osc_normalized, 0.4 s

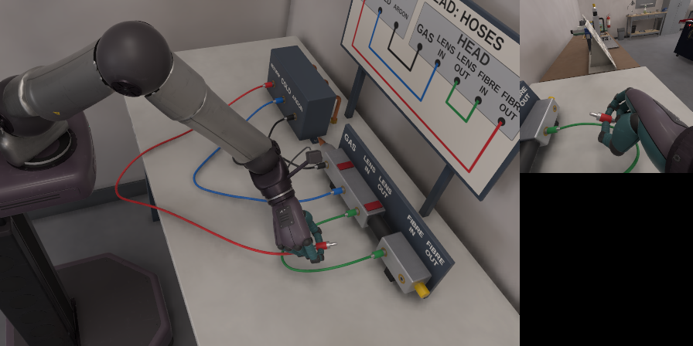R 554 -357 103, 59 -29 -75, -42 -91 1, 2, tips 17 34 106, 19 58 108, 7 45 63, -11 43 56, -22 42 51. Base. Camera 190 -749 874, 31 60 -74, 93 -36 9

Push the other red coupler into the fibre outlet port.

[0.314, -0.405, -0.199, 0.084, 0.265, 0.323, 1.00, 0.000, 0.000, 0.000, 0.000, 0.000, 0.000, 0.000, 0.000, 0.000, 0.000, 0.000, 0.000, 0.000, 0.000, 0.000, 0.000, 0.000, 0.000]
